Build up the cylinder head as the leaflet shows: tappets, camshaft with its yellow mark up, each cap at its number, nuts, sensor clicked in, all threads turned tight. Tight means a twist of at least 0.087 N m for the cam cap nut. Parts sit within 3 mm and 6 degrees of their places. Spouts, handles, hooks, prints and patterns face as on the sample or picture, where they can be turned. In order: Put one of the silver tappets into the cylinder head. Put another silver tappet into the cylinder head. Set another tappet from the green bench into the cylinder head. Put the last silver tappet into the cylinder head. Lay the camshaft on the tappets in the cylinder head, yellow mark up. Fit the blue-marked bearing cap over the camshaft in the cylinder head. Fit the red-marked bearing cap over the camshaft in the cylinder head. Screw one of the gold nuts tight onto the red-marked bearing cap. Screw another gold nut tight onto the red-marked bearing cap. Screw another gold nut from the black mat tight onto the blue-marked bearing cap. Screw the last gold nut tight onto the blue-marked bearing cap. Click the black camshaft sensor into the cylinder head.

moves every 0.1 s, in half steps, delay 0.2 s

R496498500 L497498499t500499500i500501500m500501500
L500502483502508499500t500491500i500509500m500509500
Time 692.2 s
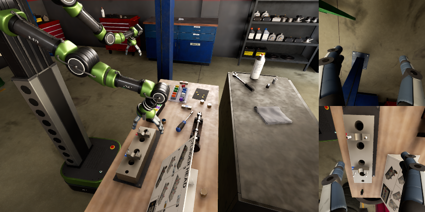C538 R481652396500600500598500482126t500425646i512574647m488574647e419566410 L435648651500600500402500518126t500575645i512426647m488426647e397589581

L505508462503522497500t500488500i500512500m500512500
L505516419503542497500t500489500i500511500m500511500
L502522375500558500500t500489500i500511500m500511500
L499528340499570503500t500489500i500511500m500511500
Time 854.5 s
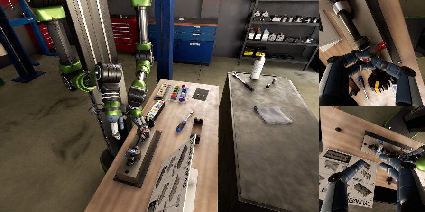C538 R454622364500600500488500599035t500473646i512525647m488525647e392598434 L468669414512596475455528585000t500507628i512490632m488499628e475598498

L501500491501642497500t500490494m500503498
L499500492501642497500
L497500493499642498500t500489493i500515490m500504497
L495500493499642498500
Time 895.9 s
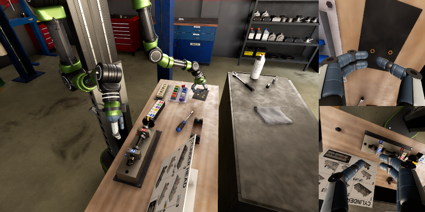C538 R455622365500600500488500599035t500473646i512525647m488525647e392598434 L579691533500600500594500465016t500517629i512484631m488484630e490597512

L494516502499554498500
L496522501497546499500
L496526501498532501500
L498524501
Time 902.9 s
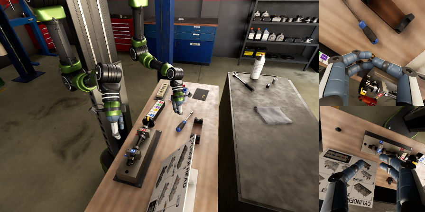C538 R454622364500600500488500599035t500473646i512525647m488525647e392598434 L514661431501600501513501401000t500509628i512491631m488498629e466596521

L337502415499532503500
L342502417498530501500
L361506427498526501500
L388512442499522503500
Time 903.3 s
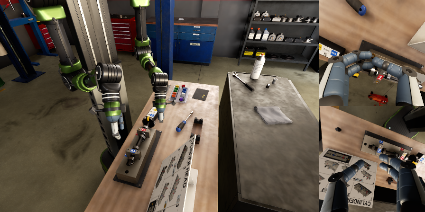C538 R454622364500600500488500599035t500473646i512525647m488525647e392598434 L490661417501600501496501400000t500509628i512491631m488498629e473597519

L426524462499514503500
L460534479
L483530494
L496518500498502501500
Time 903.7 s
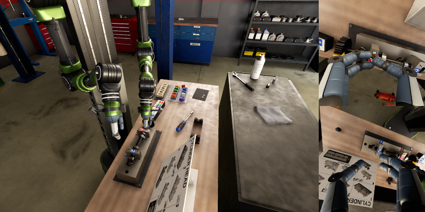C538 R454622364500600500488500599035t500473646i512525647m488525647e392598434 L478664410501600500488501401000t500509629i512491631m488498629e475598513

L498508501
hold
hold
hold
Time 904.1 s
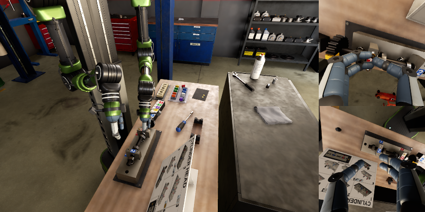C538 R454622364500600500488500599035t500473646i512525647m488525647e392598434 L478667410500600500487500401000t500509629i512491631m488498629e475598513

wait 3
L501500502498500501500
L501500502497500503500
L499502503495500504500
L499502503495500504500
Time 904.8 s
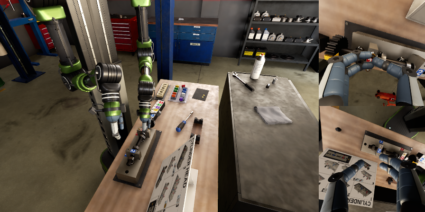C538 R454622364500600500488500599035t500473646i512525647m488525647e392598434 L478667410500600499487499401000t500509629i512491631m488498629e475598513

L499504503495500504500
L501506502494500502500
L499510503
L499512503498500501500
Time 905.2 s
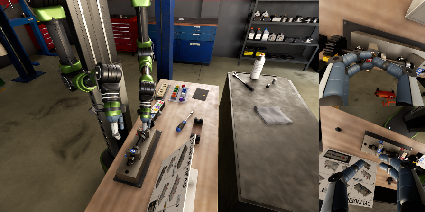C538 R454622364500600500488500599035t500473646i512525647m488525647e392598434 L478667410498600496487496401000t500509629i512491631m488498629e475598514

hold
hold
hold
L499502503500502500500t500494497i500509495m500503499
